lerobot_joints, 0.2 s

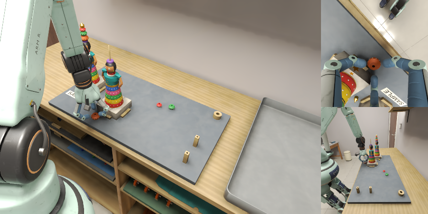R joints -29 30 127 -33 17 -45, 336 175 41, 8 -7 -99, -26 96 -9, 42, tips 0 -29 132, 25 14 132, -25 14 133. Torso joints 286. Base. Camera -107 -354 678, 66 35 -67, 52 -85 7
{"j1.pos": -29.5, "j2.pos": 30.2, "j3.pos": 126.8, "j4.pos": -32.8, "j5.pos": 17.3, "j6.pos": -44.9, "grip.pos": 29, "thumb_x.pos": 0.0, "thumb_y.pos": -28.8, "thumb_z.pos": 132.4, "index_x.pos": 25.0, "index_y.pos": 13.9, "index_z.pos": 132.5, "middle_x.pos": -25.3, "middle_y.pos": 14.0, "middle_z.pos": 132.6, "t1.pos": 286.2, "forward.pos": 0.0, "left.pos": 0.0, "turn_left.pos": 0.0}

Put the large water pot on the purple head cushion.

{"j1.pos": -29.3, "j2.pos": 32.7, "j3.pos": 126.5, "j4.pos": -37.1, "j5.pos": 15.4, "j6.pos": -40.5, "grip.pos": 29, "thumb_x.pos": 0.0, "thumb_y.pos": -28.7, "thumb_z.pos": 132.4, "index_x.pos": 24.8, "index_y.pos": 13.8, "index_z.pos": 131.8, "middle_x.pos": -24.7, "middle_y.pos": 13.8, "middle_z.pos": 132.7, "t1.pos": 286.2, "forward.pos": -0.1, "left.pos": 0.2, "turn_left.pos": 0.0}
